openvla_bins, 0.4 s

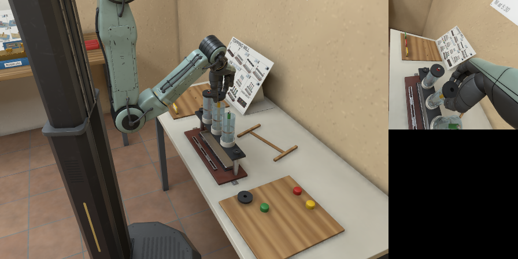R 97 -138 1241, 2 81 58, 41 -54 73, 47, tips 20 22 148, 31 89 150, 8 88 150, -14 52 67. Base. Camera 898, -2 -82 -58

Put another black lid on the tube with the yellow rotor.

128 133 131 129 128 127 73 128 128 128 128 128 128 128 128 128 128 128 128 128 128 128
